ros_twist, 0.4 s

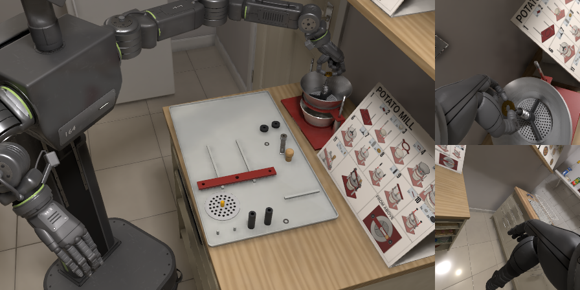R 402 -298 318, 0 0 -100, 100 0 0, 81, tips 13 -10 103, 18 89 104, 3 90 105, -11 90 102, -24 88 86. L 525 640 191, -2 -7 -100, -91 -41 5, 11, tips 15 -22 91, 15 -54 92, 5 -38 53, -8 -36 48, -18 -35 43. Base. Camera 848 -521 1012, -38 60 -70, 84 54 0

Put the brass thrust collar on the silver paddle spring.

right_twist: {linear: {x: 0.000, y: 0.000, z: 0.000}, angular: {x: 0.00, y: 0.00, z: 0.00}}
right_gripper: {position: 0.081}
right_thumb: {thumb_x: 0.000, thumb_y: 0.000, thumb_z: 0.000}
right_index: {index_x: 0.000, index_y: 0.000, index_z: 0.000}
right_middle: {middle_x: 0.000, middle_y: 0.000, middle_z: 0.000}
right_ring: {ring_x: 0.000, ring_y: 0.000, ring_z: 0.000}
right_little: {little_x: 0.000, little_y: 0.000, little_z: 0.000}
left_twist: {linear: {x: 0.000, y: 0.000, z: -0.002}, angular: {x: 0.00, y: 0.02, z: 0.00}}
left_gripper: {position: 0.009}
left_thumb: {thumb_x: -0.002, thumb_y: 0.005, thumb_z: 0.001}
left_index: {index_x: -0.002, index_y: -0.006, index_z: 0.002}
left_middle: {middle_x: 0.000, middle_y: 0.003, middle_z: 0.008}
left_ring: {ring_x: 0.000, ring_y: 0.002, ring_z: 0.003}
left_little: {little_x: 0.001, little_y: 0.003, little_z: 0.004}
cmd_vel: {linear: {x: 0.000, y: 0.000}, angular: {z: 0.000}}
